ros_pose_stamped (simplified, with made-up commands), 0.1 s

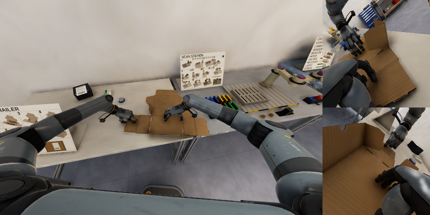R 571 -55 16, 1 3 -100, -2 100 3, 96, tips 17 -12 121, 29 106 123, 6 106 125, -18 107 121. L 528 256 8, 1 -12 -99, -10 99 -12, 29, tips 17 -15 108, 27 -77 109, 6 -44 75, -13 -40 67. Base. Head 4 50. Camera 123 6 666, 65 4 -76, 6 -100 0
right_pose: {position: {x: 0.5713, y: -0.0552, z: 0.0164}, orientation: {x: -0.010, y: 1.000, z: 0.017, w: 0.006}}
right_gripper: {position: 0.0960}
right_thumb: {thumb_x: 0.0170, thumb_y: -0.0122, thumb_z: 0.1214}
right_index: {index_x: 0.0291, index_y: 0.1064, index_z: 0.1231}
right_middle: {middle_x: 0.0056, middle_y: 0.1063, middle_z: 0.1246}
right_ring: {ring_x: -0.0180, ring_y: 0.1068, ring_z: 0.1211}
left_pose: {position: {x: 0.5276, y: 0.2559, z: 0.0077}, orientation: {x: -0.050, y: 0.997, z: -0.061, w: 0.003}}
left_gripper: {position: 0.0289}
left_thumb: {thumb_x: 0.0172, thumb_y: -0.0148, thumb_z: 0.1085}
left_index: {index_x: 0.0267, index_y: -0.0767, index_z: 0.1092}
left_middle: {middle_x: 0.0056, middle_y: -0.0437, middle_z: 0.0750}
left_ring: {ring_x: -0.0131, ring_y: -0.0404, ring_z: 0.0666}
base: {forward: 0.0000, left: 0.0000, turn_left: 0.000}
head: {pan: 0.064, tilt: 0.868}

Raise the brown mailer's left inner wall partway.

right_pose: {position: {x: 0.5700, y: -0.0563, z: 0.0023}, orientation: {x: -0.007, y: 1.000, z: 0.007, w: 0.000}}
right_thumb: {thumb_x: 0.0171, thumb_y: -0.0081, thumb_z: 0.1222}
right_index: {index_x: 0.0291, index_y: 0.1059, index_z: 0.1235}
right_middle: {middle_x: 0.0056, middle_y: 0.1051, middle_z: 0.1259}
left_pose: {position: {x: 0.5294, y: 0.2455, z: 0.0148}, orientation: {x: -0.049, y: 0.997, z: -0.065, w: 0.000}}
left_gripper: {position: 0.0140}
left_thumb: {thumb_x: 0.0190, thumb_y: -0.0187, thumb_z: 0.1065}
left_index: {index_x: 0.0271, index_y: -0.0767, index_z: 0.1092}
left_middle: {middle_x: 0.0056, middle_y: -0.0436, middle_z: 0.0750}
left_ring: {ring_x: -0.0133, ring_y: -0.0404, ring_z: 0.0667}
